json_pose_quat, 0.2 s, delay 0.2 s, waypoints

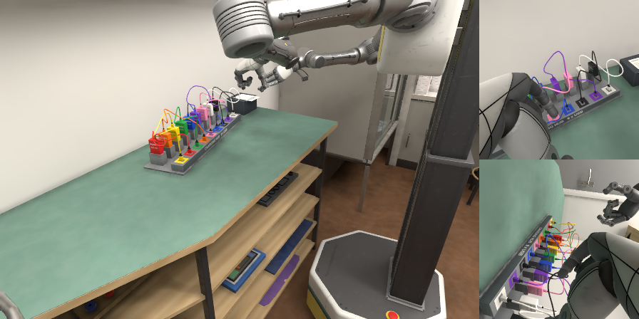R 606 -168 994, 85 18 -49, -17 98 8, 38, tips 12 13 134, 16 88 135, 7 47 80, -11 44 71. L 529 106 1064, 0 -35 -94, -100 1 0, 37, tips 13 -14 127, 16 -88 129, 6 -47 80, -11 -43 71. Base. Camera 59 1103 1373, 42 -77 -48, -89 -45 -4
{"right": {"position": [0.606, -0.168, 0.994], "rotation": [0.497, -0.054, 0.863, 0.075], "gripper": 0.038, "thumb": [0.012, 0.013, 0.134], "index": [0.016, 0.088, 0.135], "middle": [0.007, 0.047, 0.080], "ring": [-0.011, 0.044, 0.071]}, "left": {"position": [0.529, 0.106, 1.064], "rotation": [0.125, 0.694, -0.699, 0.124], "gripper": 0.037, "thumb": [0.013, -0.014, 0.127], "index": [0.016, -0.088, 0.129], "middle": [0.006, -0.047, 0.080], "ring": [-0.011, -0.043, 0.071]}, "base": [0.000, 0.000, 0.000]}

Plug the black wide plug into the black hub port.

{"done": true}
